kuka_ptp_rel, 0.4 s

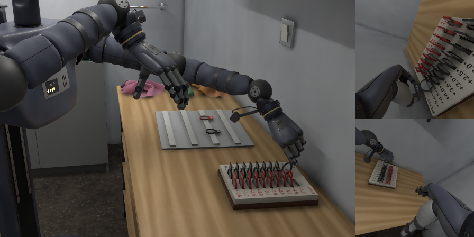R joints 107 40 -76 116 -104 97 -107, 496 -119 314, 0 0 -100, 100 0 0, 96, tips 15 -12 123, 21 106 124, 4 106 125, -13 107 122, -28 104 102. L joints 78 14 -75 33 89 -41 -63, 812 143 79, 46 20 -86, -43 90 -2, 9, tips 16 -29 124, 15 -63 126, 7 -44 67, -10 -41 60, -22 -40 54. Torso joints 638. Base. Camera 803 -914 627, -29 87 -39, 95 32 3

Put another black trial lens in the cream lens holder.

R: PTP_REL {A1 -0.02, A2 -0.02, A3 -0.02, A4 -0.06, A5 -0.02, A6 -0.02, A7 -0.04}
L: PTP_REL {A1 -0.51, A2 1.76, A3 -0.79, A4 4.02, A5 -1.23, A6 0.25, A7 2.64}
L: GRIP(0.0)
